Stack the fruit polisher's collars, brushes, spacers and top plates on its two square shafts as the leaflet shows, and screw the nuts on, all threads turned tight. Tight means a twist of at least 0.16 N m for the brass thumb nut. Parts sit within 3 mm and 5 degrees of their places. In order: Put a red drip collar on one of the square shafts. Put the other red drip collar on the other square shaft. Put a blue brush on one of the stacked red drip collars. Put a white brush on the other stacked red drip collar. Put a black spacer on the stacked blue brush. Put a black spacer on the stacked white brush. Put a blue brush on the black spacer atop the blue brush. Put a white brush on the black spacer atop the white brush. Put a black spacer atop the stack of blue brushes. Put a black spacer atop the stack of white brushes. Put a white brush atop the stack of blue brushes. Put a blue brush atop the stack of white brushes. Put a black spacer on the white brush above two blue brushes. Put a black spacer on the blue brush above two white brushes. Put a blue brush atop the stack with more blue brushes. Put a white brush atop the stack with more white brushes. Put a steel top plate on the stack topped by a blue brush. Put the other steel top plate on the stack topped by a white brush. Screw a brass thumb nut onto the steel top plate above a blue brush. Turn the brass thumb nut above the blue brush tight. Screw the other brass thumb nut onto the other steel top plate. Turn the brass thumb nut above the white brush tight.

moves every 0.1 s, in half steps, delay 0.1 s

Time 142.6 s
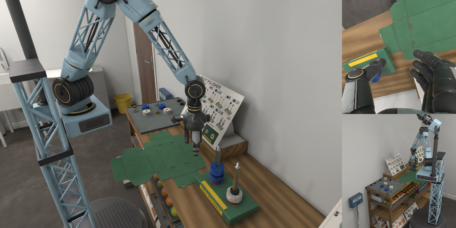C527 R524642459500600500500500600071t500453676i530545678m500547678r470544678e456480464

R439496594500520500500
R443496596501518502500
R447496596501518502500
R451494598501518502500
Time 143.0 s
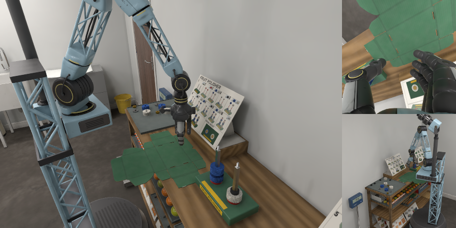C527 R510642481500600500516500599069t500453676i530545678m500546678r470544678e449473480

R451494601501518502500
R456494602501518502500
R462494603500518500500
R467494607500518500500
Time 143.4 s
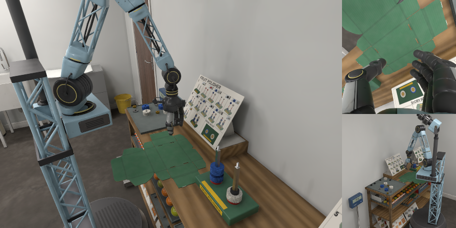C527 R500641503500600500530500595069t500453676i530545678m500546678r470544678e445470493

R472492608501520502500
R478492607501520502500
R484490608502518499500
R491490611502518499500
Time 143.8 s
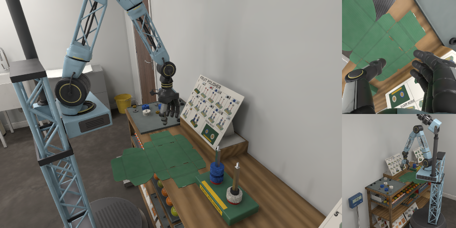C527 R495639523500600499542501591069t500453676i530545678m500546678r470544678e442469503

R498490611501518502500
R507492610501518502500
R516492609502518499500
R524494608502518499500
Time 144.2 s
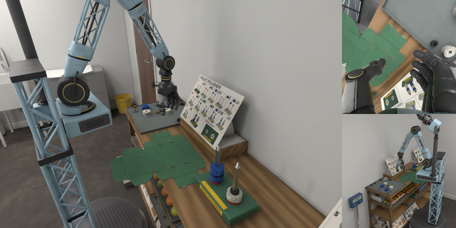C527 R495637549500600499555500583069t500453676i530545678m500546678r470544678e441471518

R532496605500520500500
R543500603500520500500
R551504598502518499500
R560510592502518499500
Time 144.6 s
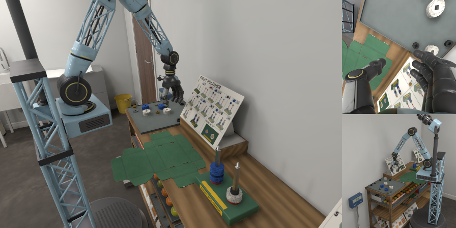C527 R501636569500600499566501575069t500453676i530545678m500546678r470544678e444476527

R567518585502518499500
R571532578502518499500
R571546569502518499500
R566564555502518499500
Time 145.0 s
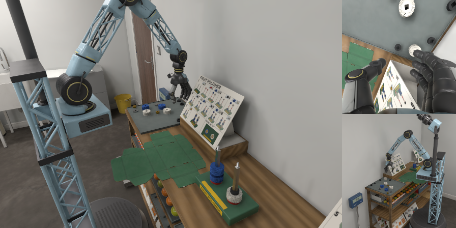C527 R514640588499600499575501566069t500453676i530545678m500546678r470544678e453486540

R558578539502518499500
R541582523502516496500
R524574511502514496500
R510558505
